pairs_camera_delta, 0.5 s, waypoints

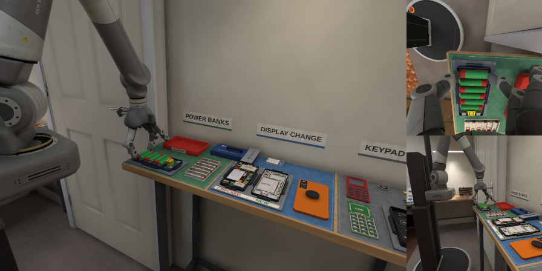R -235 56 892, -1 93 37, 48 -32 82, 60, tips 0 -43 176, 30 119 162, 0 40 178, -30 119 162. Base. Camera 406, 2 -94 -35

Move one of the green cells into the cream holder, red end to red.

position x=+3 y=-20 z=-9 grip=-15 thumb thumb_x=+0 thumb_y=+17 thumb_z=-3 index index_x=+0 index_y=-15 index_z=+10 middle middle_x=+0 middle_y=-27 middle_z=-7 ring ring_x=+0 ring_y=-10 ring_z=+8 | base forward=+1 left=+0 turn_left=+0.0
